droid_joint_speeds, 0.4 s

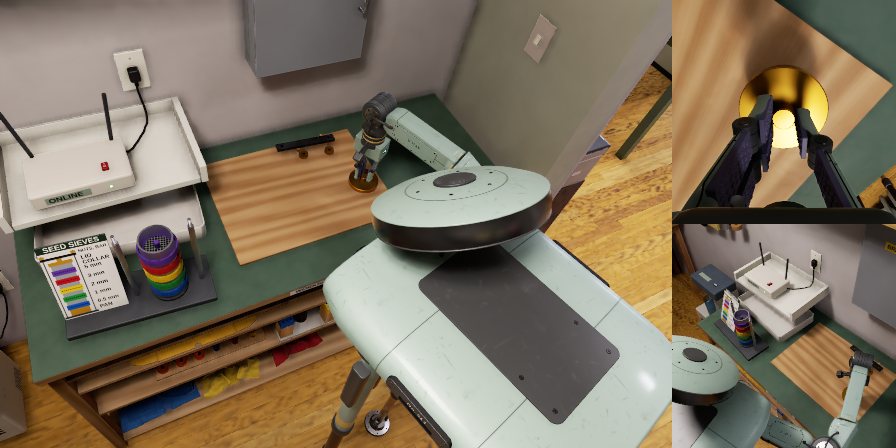R joints 96 99 -82 105 -79 95 -96, 584 -326 892, 0 0 -100, -96 -28 0, 20. Torso joints 618. Base. Camera -50 462 1975, 40 -44 -80, -64 -76 11

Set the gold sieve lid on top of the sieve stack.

[-0.05, 0.15, 0.24, 0.48, 0.28, 0.03, 0.59, 0.89, 0.000, 0.000, 0.000, 0.000]
